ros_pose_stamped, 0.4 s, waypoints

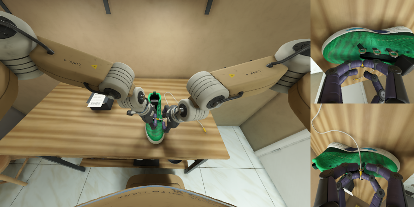R 389 -39 79, 40 30 -87, -91 6 -40, 15, tips 0 -16 130, 0 15 131. L 392 -5 77, 25 -33 -91, 97 4 25, 1, tips 0 9 129, 0 -9 130. Base. Head 0 48. Camera 105 0 520, 67 0 -75, 0 -100 0
right_pose: {position: {x: 0.3886, y: -0.0392, z: 0.0785}, orientation: {x: -0.686, y: 0.680, z: -0.038, w: 0.256}}
right_gripper: {position: 0.0152}
right_thumb: {thumb_x: 0.0000, thumb_y: -0.0164, thumb_z: 0.1299}
right_index: {index_x: 0.0000, index_y: 0.0154, index_z: 0.1311}
left_pose: {position: {x: 0.3923, y: -0.0049, z: 0.0768}, orientation: {x: 0.693, y: 0.689, z: -0.029, w: 0.211}}
left_gripper: {position: 0.0015}
left_thumb: {thumb_x: 0.0000, thumb_y: 0.0095, thumb_z: 0.1293}
left_index: {index_x: 0.0000, index_y: -0.0086, index_z: 0.1301}
base: {forward: 0.0000, left: 0.0000, turn_left: 0.000}
head: {pan: -0.002, tilt: 0.837}

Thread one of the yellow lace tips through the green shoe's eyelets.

right_pose: {position: {x: 0.3881, y: -0.0567, z: 0.0798}, orientation: {x: -0.686, y: 0.680, z: -0.039, w: 0.256}}
right_gripper: {position: 0.0154}
right_thumb: {thumb_x: 0.0000, thumb_y: -0.0170, thumb_z: 0.1301}
right_index: {index_x: 0.0000, index_y: 0.0155, index_z: 0.1310}
left_pose: {position: {x: 0.3896, y: 0.0123, z: 0.0830}, orientation: {x: 0.692, y: 0.691, z: -0.029, w: 0.208}}
left_gripper: {position: 0.0000}
left_thumb: {thumb_x: 0.0000, thumb_y: 0.0048, thumb_z: 0.1266}
left_index: {index_x: 0.0000, index_y: 0.0001, index_z: 0.1252}
base: {forward: 0.0000, left: 0.0001, turn_left: 0.000}
head: {pan: -0.002, tilt: 0.835}
